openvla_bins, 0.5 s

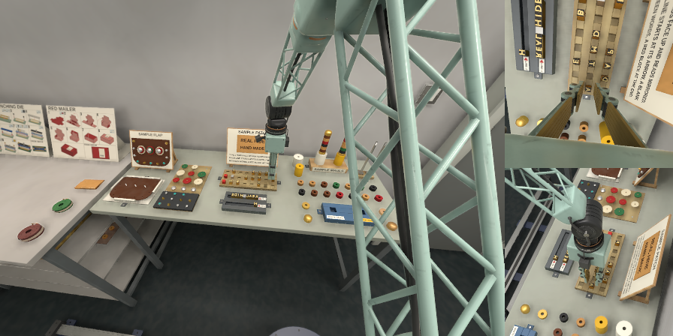R 98 26 886, 0 77 64, 11 -64 76, 27. Camera 660, 0 -76 -65

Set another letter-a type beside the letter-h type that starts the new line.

128 135 133 128 128 128 40
